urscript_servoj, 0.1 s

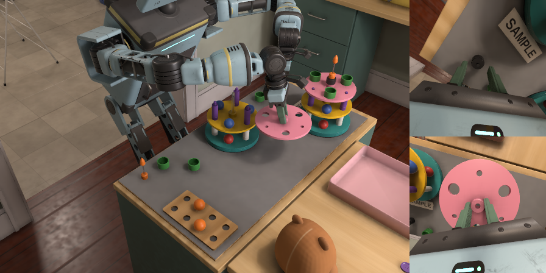R joints 130 4 -94 56 -84 81 25, 650 4 177, 23 12 -97, 46 -89 0, 28. L joints 124 66 -101 119 91 -85 83, 434 315 60, 0 0 -100, 50 -87 0, 46. Torso joints 405. Base. Camera 1229 -957 1022, -53 55 -65, 72 69 -1
servoj([2.2604, 0.0670, -1.6420, 0.9753, -1.4682, 1.4076, 0.4380]) # right
rq_move(189) # right
servoj([2.1725, 1.1462, -1.7558, 2.0821, 1.5898, -1.4871, 1.4493]) # left
rq_move(148) # left
set_torso([0.405])
set_base([0.000, 0.000, 0.0000])

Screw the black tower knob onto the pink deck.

servoj([2.3592, 0.1143, -1.6442, 1.0924, -1.4123, 1.4568, 0.5513]) # right
rq_move(254) # right
servoj([2.1779, 1.1465, -1.7527, 2.0838, 1.5924, -1.4910, 1.4503]) # left
set_torso([0.403])
